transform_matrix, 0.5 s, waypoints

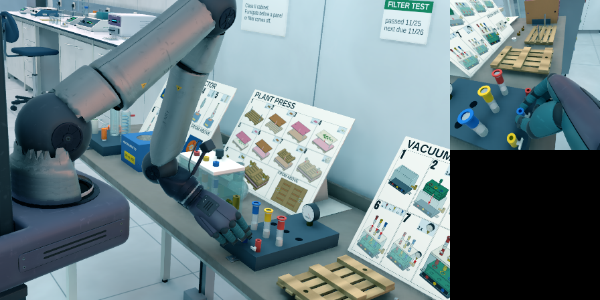R 460 -94 836, 66 -18 -73, -26 -97 0, 1, tips 15 34 124, 17 57 125, 6 44 71, -10 40 63, -21 39 57. Base. Camera -375 -707 1340, 74 61 -29, 65 -76 7
matrix: 0.707 -0.258 0.658 0.460 -0.189 -0.966 -0.176 -0.094 0.681 0.000 -0.732 0.836; gripper: 0.001; thumb: 0.015 0.034 0.124; index: 0.017 0.057 0.125; middle: 0.006 0.044 0.071; ring: -0.010 0.040 0.063; little: -0.021 0.039 0.057
base: 0.000 0.000 0.000

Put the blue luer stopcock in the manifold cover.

matrix: 0.709 -0.254 0.658 0.461 -0.186 -0.967 -0.173 -0.081 0.681 0.000 -0.732 0.892; gripper: 0.000; thumb: 0.016 0.044 0.121; index: 0.018 0.046 0.122; middle: 0.006 0.044 0.067; ring: -0.010 0.040 0.058; little: -0.021 0.039 0.054
